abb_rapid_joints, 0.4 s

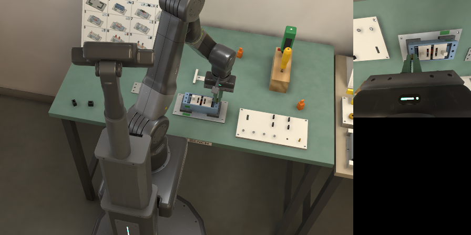R joints 25 32 113 0 35 155, 350 -208 85, 0 0 -100, 0 100 0, 5. Torso joints 509. Base. Camera -758 -253 1432, 59 11 -80, 20 -98 2
MoveAbsJ [25.1,31.7,113.1,-0.2,35.2,155.4], vmax, fine, tool0;
g_MoveTo 4.8;
Set_torso [509.0];
Set_base [0.0,0.0,0.0];

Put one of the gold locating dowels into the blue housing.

MoveAbsJ [25.1,34.4,113.6,-0.2,32.0,155.3], vmax, fine, tool0;
g_MoveTo 0.0;
Set_base [-0.2,0.0,0.0];
